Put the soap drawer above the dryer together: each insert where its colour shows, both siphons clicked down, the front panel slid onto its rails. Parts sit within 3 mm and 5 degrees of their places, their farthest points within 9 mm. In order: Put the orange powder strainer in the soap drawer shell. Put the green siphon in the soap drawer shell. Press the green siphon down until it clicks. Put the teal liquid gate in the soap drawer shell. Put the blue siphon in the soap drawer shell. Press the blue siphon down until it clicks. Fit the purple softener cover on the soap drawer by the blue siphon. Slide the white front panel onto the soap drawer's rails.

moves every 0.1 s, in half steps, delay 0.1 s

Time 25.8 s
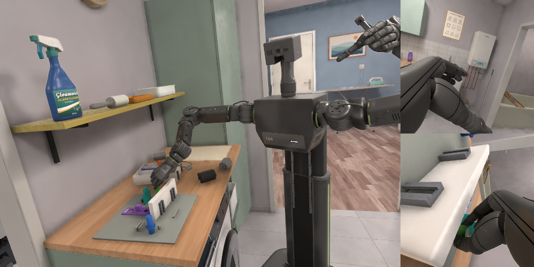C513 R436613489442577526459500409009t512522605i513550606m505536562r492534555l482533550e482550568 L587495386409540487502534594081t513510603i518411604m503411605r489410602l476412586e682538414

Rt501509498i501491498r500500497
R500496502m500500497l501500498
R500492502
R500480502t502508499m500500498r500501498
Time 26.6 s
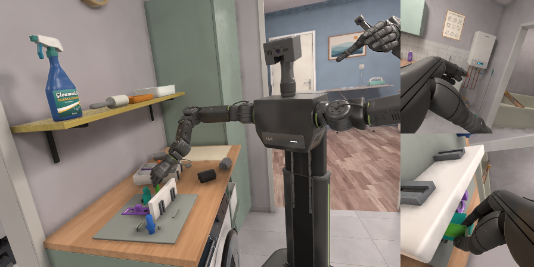C513 R435607489442577526459500409008t513523605i513549606m505537557r492535551l483533547e483548570 L587495385409540487502534594081t513510603i518411604m503411605r489410602l476412586e682538414

R480418568
R470440597
R462464617500498500500
R456482630
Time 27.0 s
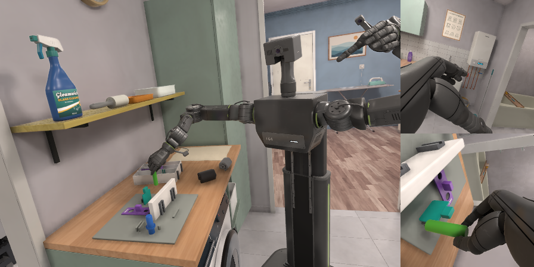C513 R432596499442577525460500408008t513523605i513549606m505537557r492535551l482534546e489548582 L587495385409540488502534594081t513510603i518411604m503411605r489410602l476412586e682538414

R456492636500498500500
R456496638500498500500
R456498638
R456498638500498500500e564534560
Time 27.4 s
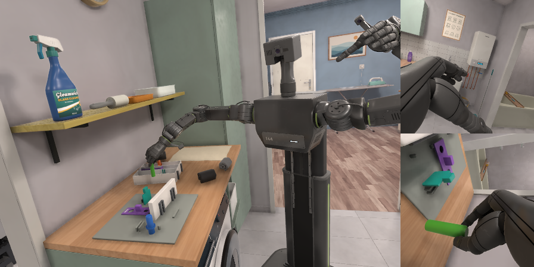C513 R425594520442578524461500408008t513523605i513549606m505537557r492535551l482534546e499553595 L587495386409540488502534594081t513510603i518411604m503411605r489410602l476412586e682538414

R456498638500498500500
R456498638
R456500638500498502500
R456500638500498502500
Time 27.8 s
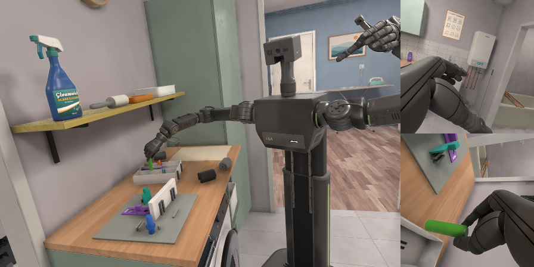C513 R418594541442578524462500407008t513523605i513549606m505537557r492535551l482534546e507557602 L587495386409540488502534594081t513510603i518411604m503411605r489410602l476412586e682538414

R454498639500498502500
R456500636e519512512
R458502630500496502500e507514505
R467514611t500508498m500500499
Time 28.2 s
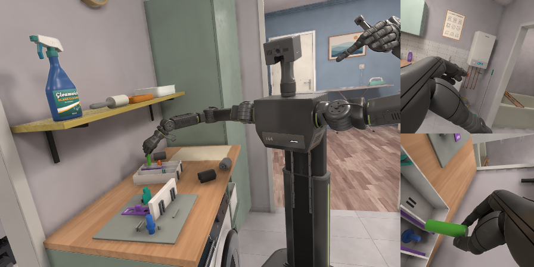C513 R411594562442578523464500407008t513523605i513549606m505537557r492535551l482534546e511559605 L587495386409540488502534594081t513510603i518411604m503411605r489410602l476412586e682538414

R474526587
R484536557
R491536533
R497526515
